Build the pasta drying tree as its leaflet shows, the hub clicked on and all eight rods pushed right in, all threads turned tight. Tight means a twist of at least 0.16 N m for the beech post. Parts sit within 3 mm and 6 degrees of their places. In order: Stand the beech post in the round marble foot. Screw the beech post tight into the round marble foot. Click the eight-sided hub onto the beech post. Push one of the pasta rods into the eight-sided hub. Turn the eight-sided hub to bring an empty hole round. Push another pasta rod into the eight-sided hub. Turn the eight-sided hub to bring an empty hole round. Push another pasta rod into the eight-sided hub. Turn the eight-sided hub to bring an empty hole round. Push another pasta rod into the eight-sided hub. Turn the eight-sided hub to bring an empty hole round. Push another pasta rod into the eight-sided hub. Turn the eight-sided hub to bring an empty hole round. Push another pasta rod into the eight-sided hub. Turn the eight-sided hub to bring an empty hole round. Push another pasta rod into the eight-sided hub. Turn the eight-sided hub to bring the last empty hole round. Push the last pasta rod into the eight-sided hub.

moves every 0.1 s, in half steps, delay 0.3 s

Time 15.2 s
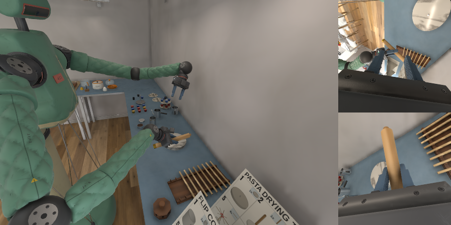C528 R513648439566558548531537412027e423600299 L513600488471582451589542518049e426584584

R487466555506476475500
R489468553505478473500
R491468550505480471500
R487466553507480468500
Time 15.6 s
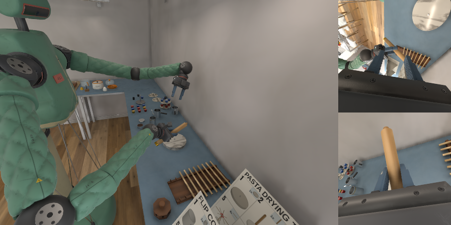C528 R511642451565543563555532423027e423602301 L513600488471582451589542518049e426584584

R487464553509482468500
R487466551507482470500
R488466549507482468500
R488470547507484470500
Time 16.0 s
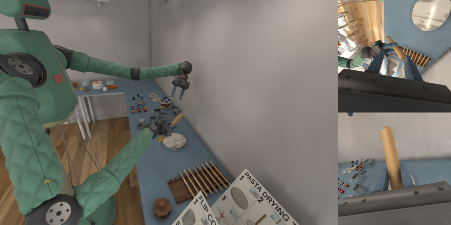C528 R510635462561525575572521434027e424608306 L513600488471582451589542518049e426584584

R489472541506486475500 L496498501
R490476532505488481500
R492484524504492487500
R494492511503496491500
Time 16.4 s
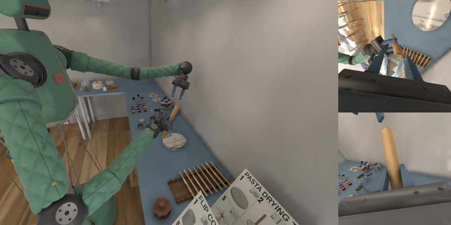C528 R508629472555508583583507445027e422618312 L513600488471582451589542518049e426584584

hold
R498494502500500500500
hold
hold
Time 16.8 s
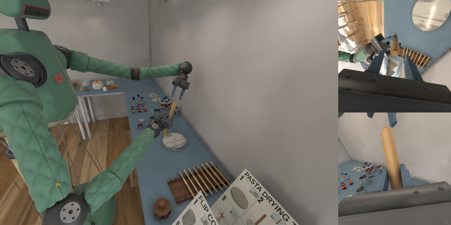C528 R506626476551501586586500449027e421623316 L513600488471582451589542518049e426584583

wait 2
R496496503 L494494503
hold
R495494505 L494494503
R496496503
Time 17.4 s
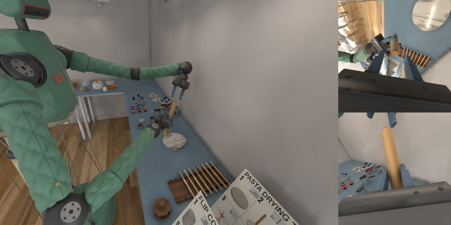C528 R507626477551502586586500449027e421623316 L513600488471582451589542518049e426584583

hold
hold
L495512495500500500497
L492526487
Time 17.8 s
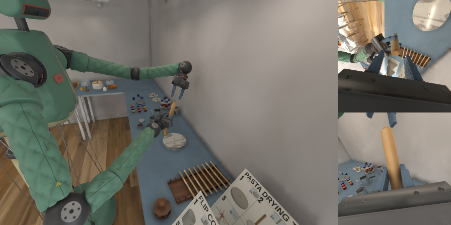C528 R506626477551502586586500449027e421623317 L513600488471582451589542518049e426584584

R496496503 L487534482
L486536478
L484538477
L482540477
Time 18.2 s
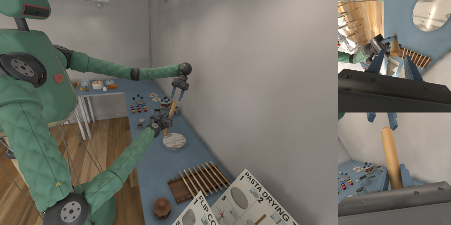C528 R507626477551502586586500449027e421623317 L512603487471582451589542518046e425586583

L484536478
L487528482
L490516492
hold
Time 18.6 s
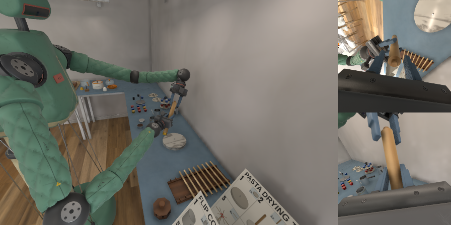C528 R506626477551502586586500449027e421623317 L509612482471582451589542518046e424591582

L496496501
L496496501500500498460
L496496501500500498460
L498496502500500500460
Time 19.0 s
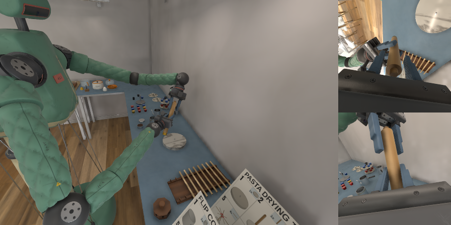C528 R506626477551502586586500449027e421623317 L508617479471582451589542518046e423594581

hold
L498496502500500500472
hold
hold
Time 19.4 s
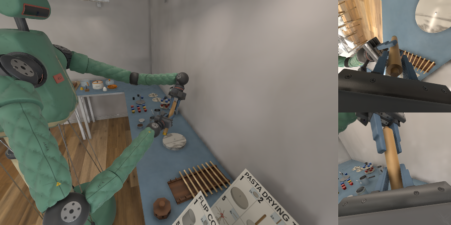C528 R507626477551502586586500449027e421623317 L508616479471582451589542518028e423594581

hold
hold
hold
R496498501500500500528
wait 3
L496496501
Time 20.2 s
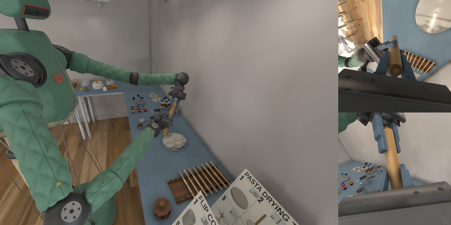C528 R507626477551502586586501449027e421623317 L508616479471582451589542518028e424594581

hold
R493496493
R484496477
R473496460
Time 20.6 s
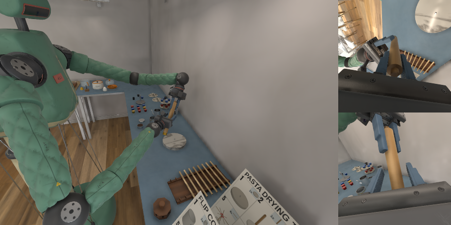C528 R506626477551502586586501449055e421623317 L508616479471582451589542518028e424594581

R464496447
R463500431496504503507 L496500503502500498500
R471510418493512507500 L499506508507500495500
R480520408492518512514 L502512514513500492500
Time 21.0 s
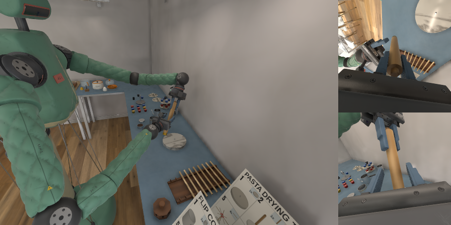C528 R502626470551502586586501449055e417622312 L508617479471582451589542518028e424594581

R486528401489520516500 L507518519518500489500
R490530400489522518510e465446443 L508524521522500488500
R492534400489522518500e465450449 L508528525526498485500
R494534399487522517509e469446453 L511526527527498483500
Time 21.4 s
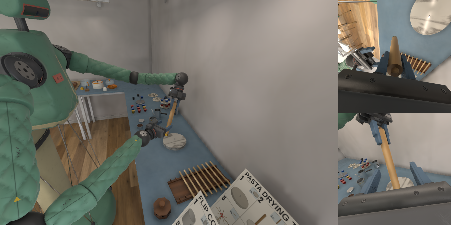C528 R497629451559510580580504441072e405616298 L509619480475587458591536521028e424592581

R494532397487524517500 L511526527529500483500
R494532399487524519510 L508526525528500485500
R494536399487522519500 L508526525528500485500e515478491
R494536399489522516509 L508532523526500485500
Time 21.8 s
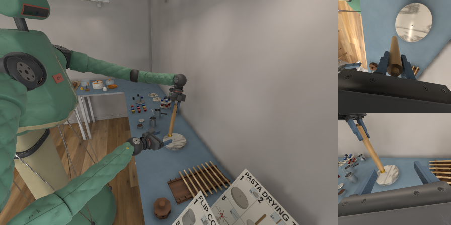C528 R496637428569526568568508427091e396603284 L511626486487596476594520527028e425588583

R494534399489522516500 L505538517518500489500
R494536397487522519500 L502540510511500492500
R494538396487524519500 L499536506
R492538400487524519500 L499522504502500500500
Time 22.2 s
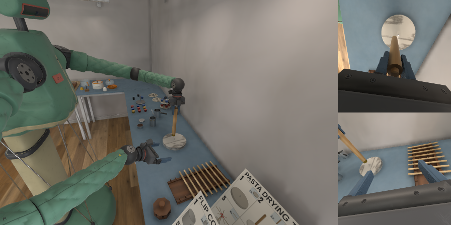C528 R496645405575541552554509416110e390588275 L514634490498600497595503530028e426584583

R492538400487524519500 L496508503
R492544398485524519500
R491550402485524519500
R493554416487524519500
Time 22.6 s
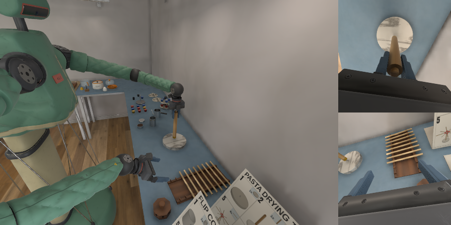C528 R495654382576556534536507407110e387573269 L514641491500600501595500530028e426586582

R493562436490520514500
R494558465494512509500 L498496502
R497546484
R498526498
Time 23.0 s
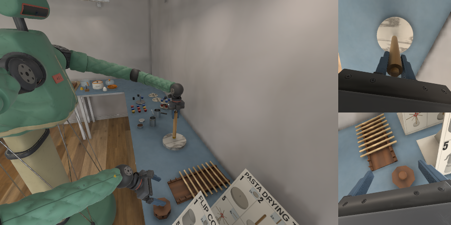C528 R494666362571568515519502402110e385566267 L514641491500600501595500530028e426587582

R496510503
hold
hold
hold
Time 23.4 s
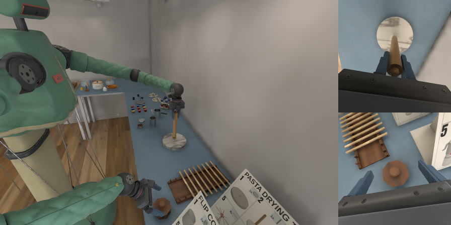C528 R494676358570571511516500401110e385571268 L514641491500600501595500530028e426587582

L500502500
L504504499
L502502500
hold
hold
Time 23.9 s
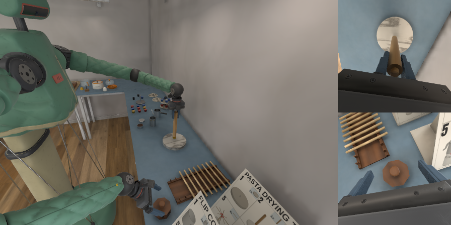C528 R493676358570571511516500401110e385572268 L514641491500600500595500530028e426587582

hold
L498502502
L498506502
L498508500
L498506500
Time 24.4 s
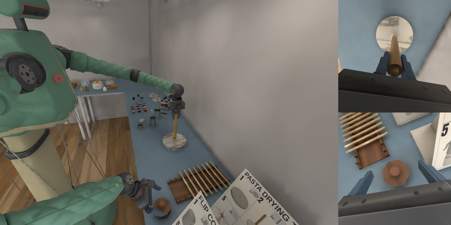C528 R493676358570571511516500401110e385572268 L515642491500600501595500530028e426587582

L496506503
L496504503
hold
L500500500
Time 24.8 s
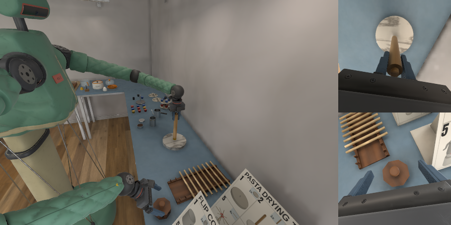C528 R493676358570571511516500401110e385572268 L515644491500600501595500530028e426588581

hold
hold
L498500500500546500500e512486490
L498500500500590500500
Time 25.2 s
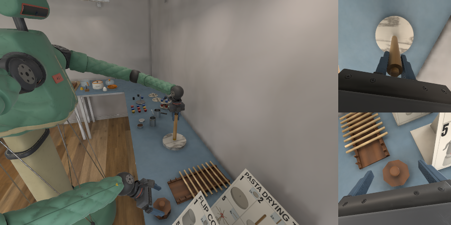C528 R493676359570571511516500401110e385572269 L515645491500600500595500530028e425589581

L498500500500604500500e515474493
L498500500500606500500
L498500500502608500500
L498500500502604500500e514476489
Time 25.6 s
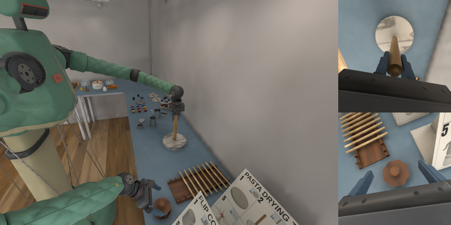C528 R493676359570571511516500401110e386572269 L515645491500600500600500497028e426586582

L498500500502606500500
L498500500502608500500
L498500500502606500500e514478489
L498500500500606500500
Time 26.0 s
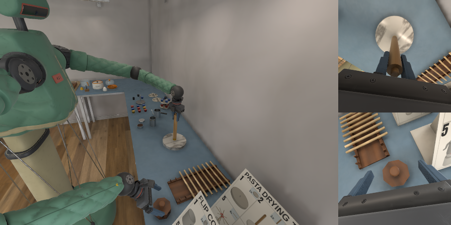C528 R493676359570571511516500401110e385572269 L515645491500600500568500427028e427580583

L498500500500606500500
L498500500502608500500e512484488
L498500500500606500500
L498500500500606500500e514484485
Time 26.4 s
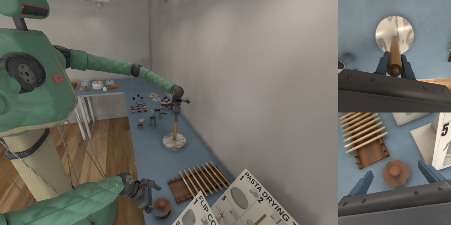C528 R493676358570571511516500401110e385572269 L515645491500600500494500400028e429576584

L498500500500606500500
L498500500500608500500
L498500500500608500500e512488486
L498500500500606500500
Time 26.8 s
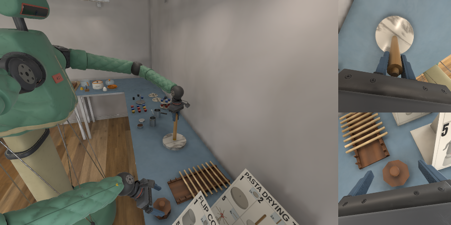C528 R493676358570571511516500401110e385572269 L515645491500600500424500435028e430571584

L498500500500604500500
L498500500500608500500e512488486
L498500500500608500500
L498500500500606500500
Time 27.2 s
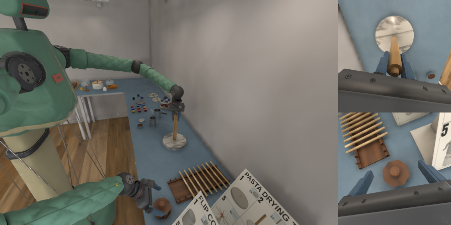C528 R493676358570571511516500401110e385572269 L515645491500600500401500511028e431568584

L500500500500606500500e510492486
L500500500500606500500
L498500500500604500500
L498500500500608500500e510492486
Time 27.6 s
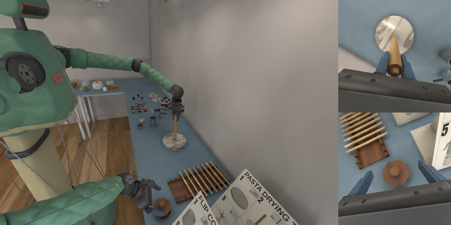C528 R493676358570571511516500401110e385572269 L515645491500600500439500579028e431565584

L500500500500606500500
L500500500500598500513
L498500500500562500500
hold
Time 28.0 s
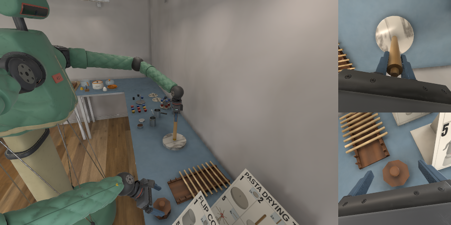C528 R493676358570571511516500401110e385572269 L515645491500600500515500599028e432562583

L498500500500504500500
L496496503500494500500e510498486
L494496503500454500500e506502489
L496494503500412498500
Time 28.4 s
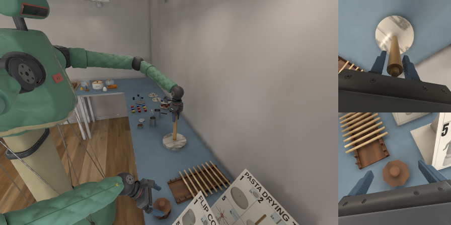C528 R493676358570571511516500401110e385572269 L515646491500600500558500581041e432562583

L496496503500396498500
L496498503500394500500e507516484
L498498500500394500500
L498498500500392500500
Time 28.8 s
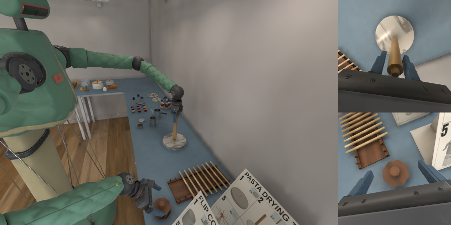C528 R493676358570571511516500401110e385572268 L515645491500600500527500596041e432562584

L496500503500392500500e504520487
L498496502500392500500
L498496500500394500500
R496496501 L496498501500394500500e504518487
